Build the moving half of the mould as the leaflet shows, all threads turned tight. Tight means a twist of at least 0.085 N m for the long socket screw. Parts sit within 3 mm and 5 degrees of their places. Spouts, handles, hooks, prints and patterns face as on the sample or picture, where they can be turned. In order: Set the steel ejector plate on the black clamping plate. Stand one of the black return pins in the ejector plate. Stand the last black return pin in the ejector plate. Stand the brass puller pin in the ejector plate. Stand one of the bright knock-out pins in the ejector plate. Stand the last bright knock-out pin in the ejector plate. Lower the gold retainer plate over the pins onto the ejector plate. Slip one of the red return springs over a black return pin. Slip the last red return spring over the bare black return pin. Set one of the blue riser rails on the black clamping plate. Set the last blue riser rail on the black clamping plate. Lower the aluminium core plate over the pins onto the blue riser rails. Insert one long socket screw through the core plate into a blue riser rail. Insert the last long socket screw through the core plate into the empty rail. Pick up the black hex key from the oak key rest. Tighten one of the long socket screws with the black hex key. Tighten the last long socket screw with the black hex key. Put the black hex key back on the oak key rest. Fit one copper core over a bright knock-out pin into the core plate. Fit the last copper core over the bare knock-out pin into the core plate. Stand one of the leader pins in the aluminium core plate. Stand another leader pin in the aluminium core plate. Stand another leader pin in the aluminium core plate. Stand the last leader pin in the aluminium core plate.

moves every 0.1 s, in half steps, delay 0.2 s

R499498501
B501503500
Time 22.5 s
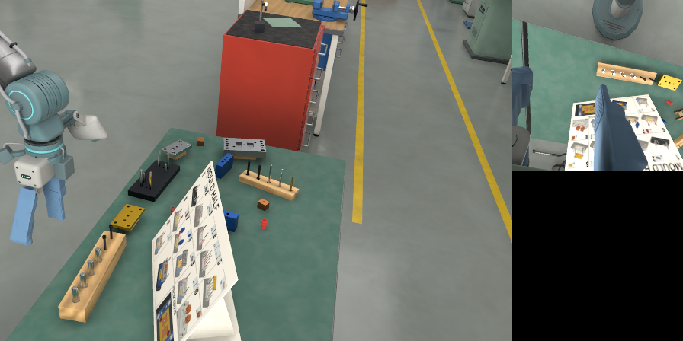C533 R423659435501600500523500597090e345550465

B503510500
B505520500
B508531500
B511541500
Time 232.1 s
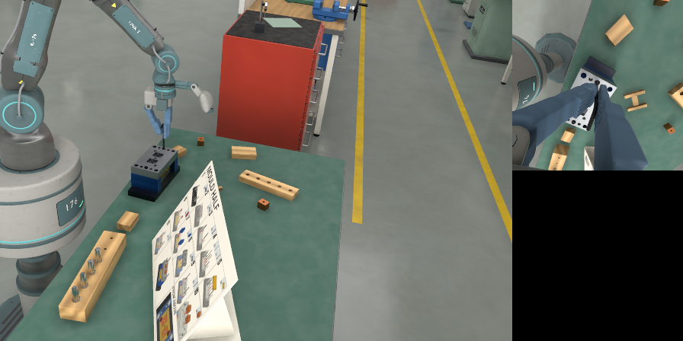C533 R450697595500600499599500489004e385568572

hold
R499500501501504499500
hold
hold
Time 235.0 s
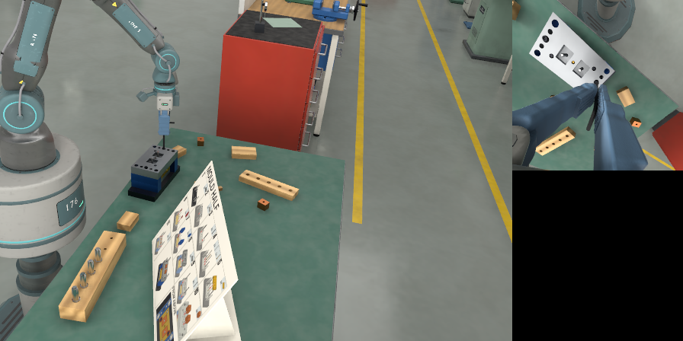C533 R450696596500600499463501593004e385568572

R496498499499380501500
R496498496501382501500
R497496494501380501500
R497496497499380501500
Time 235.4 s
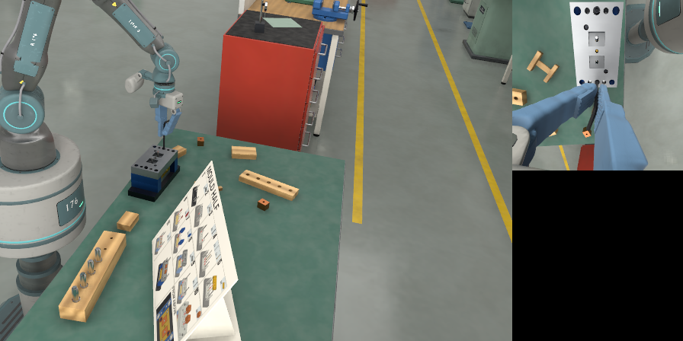C533 R450697596500600498406501535004e384568572

R499498499499380501500
R499498499499382501500
R500498497499382501500
R499498496500380500500
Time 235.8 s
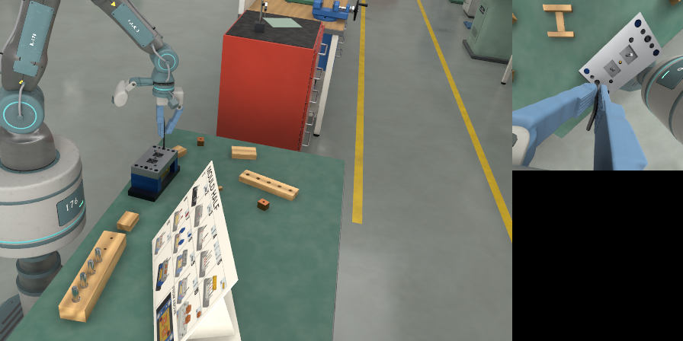C533 R450697595501600498411500454004e384568572

R497498497500380500500
R497496497500380500500
R499496499499388501500
R500498500499426501500
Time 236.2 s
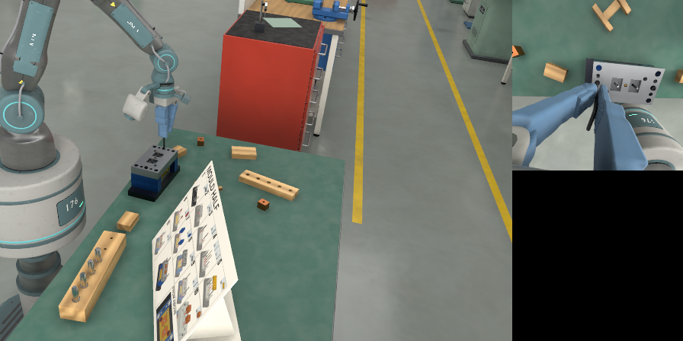C533 R450696595502600499475499403004e383568572

R499498499500470500500
hold
hold
R499498499500500500500
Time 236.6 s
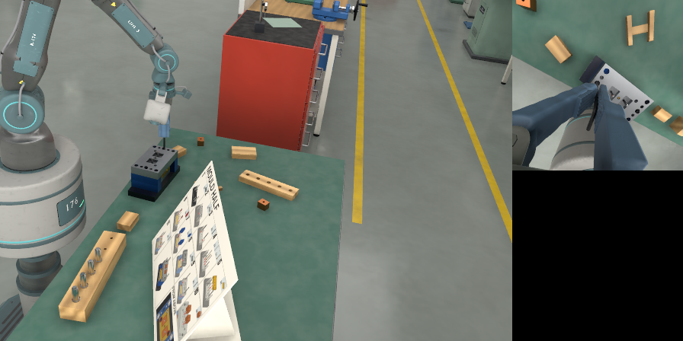C533 R450696595502600499508499400004e384568572

R499500499
R499504499
R496506499500520500500
R496506499501558499500
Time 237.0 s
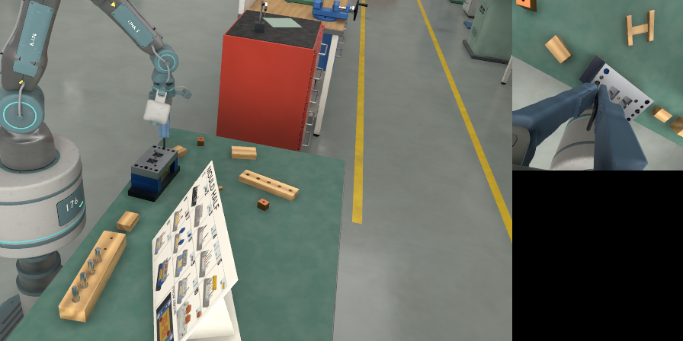C533 R450697595502600499508499400004e384568572

R496504499501588499500
R497502500500600500500
R497502500500600500500
R499502499500582500500
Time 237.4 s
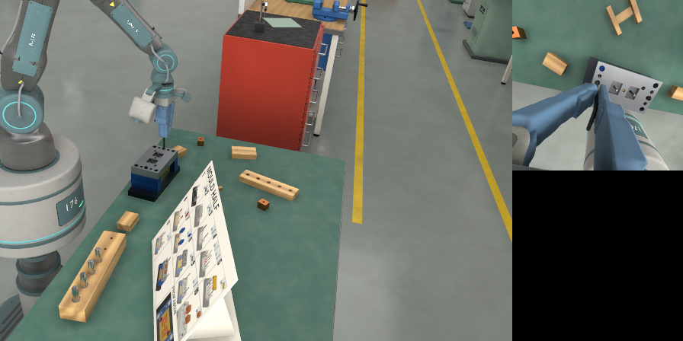C533 R450697595502600499458500409004e384568572

R499500499501558499500
R499500499501540499500
R497500500500536497500
R499500501500534497500
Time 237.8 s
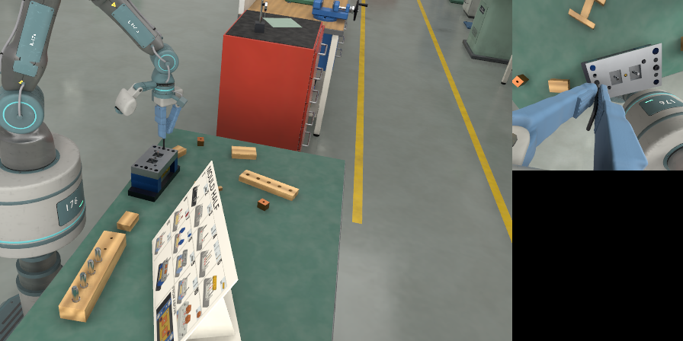C533 R450697595501600499423499436004e384568572

R499500501500534497500
R500500500501534499500
R500500500501550499500
R500502500501576499500
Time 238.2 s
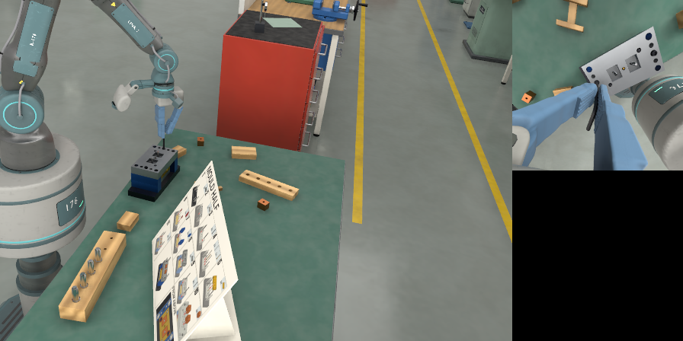C533 R449697595501600498410500456004e384568572

R499502501500582497500
R499502501500554497500
hold
hold
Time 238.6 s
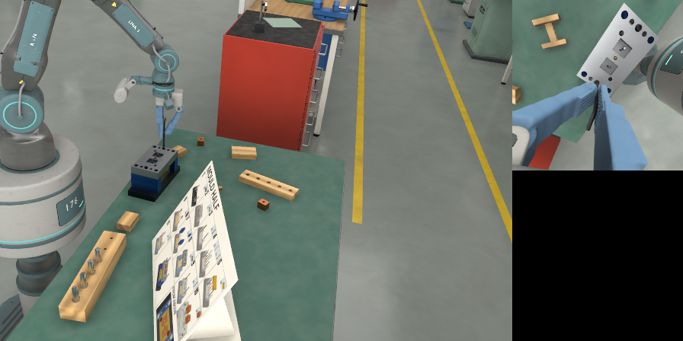C533 R449697595501600497400501501004e384568573

hold
R499500499
R499500499501502499500
R499500499501528499500
R499500499501566499500
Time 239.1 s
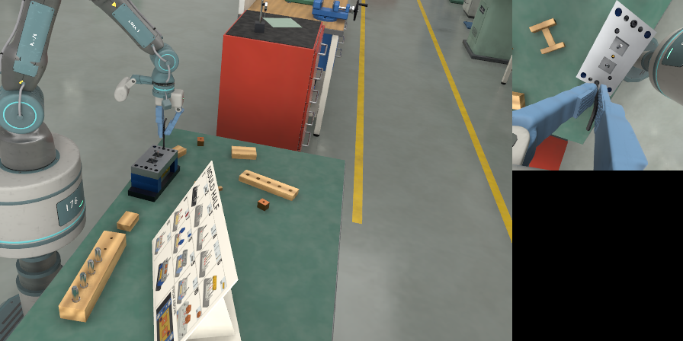C533 R449697595501600498400501502004e384568572

R499500501500592497500
R499500501500600497500
R499500501500600497500
R499500499503600497500
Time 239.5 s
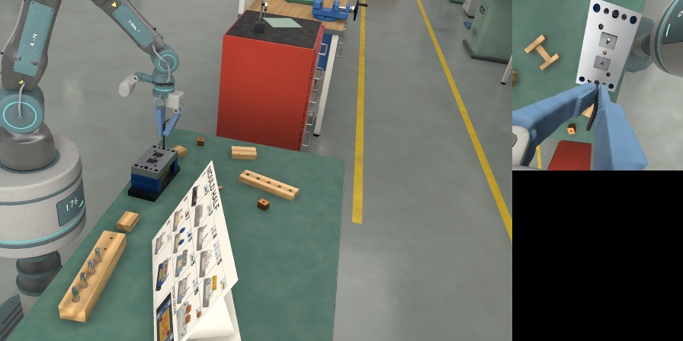C533 R450697596500600498411502546004e384568573

R499500499503600497500
R500500500501600499500
R499500499501600499500
R499500501500592497500
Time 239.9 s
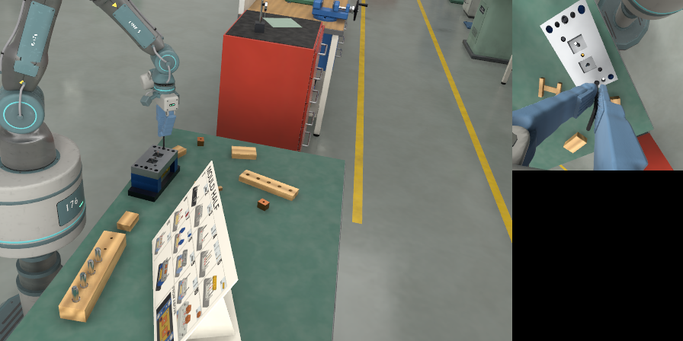C533 R450697596500600499462501593004e385568573

R497500500500558497500
hold
hold
R499498499503506500500
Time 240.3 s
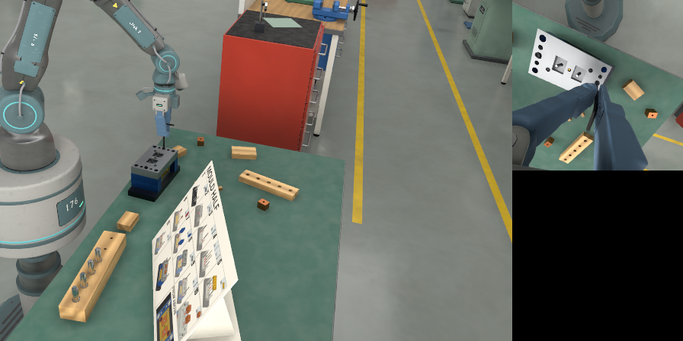C533 R450697596500600498513502599004e385568573

R497498500501542499500
R499498499501582499500
R499498499501604499500
R499498499501610499500
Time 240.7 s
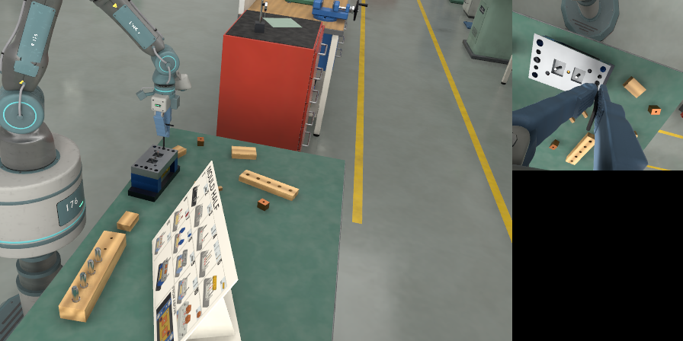C533 R450698596500600499531501595004e385568573

R497498500500610497500
R497498500500610497500
R499498499501608499500
R500498500501608499500
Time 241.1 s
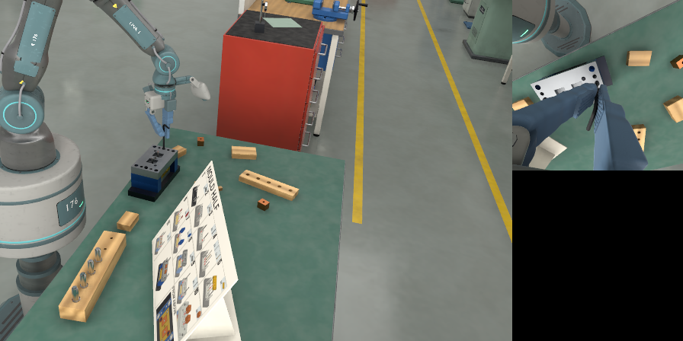C533 R450698595501600499588500547004e385568572

R499498499501610499500
R497498500500606497500
R500498500501582499500
R500498500501554499500
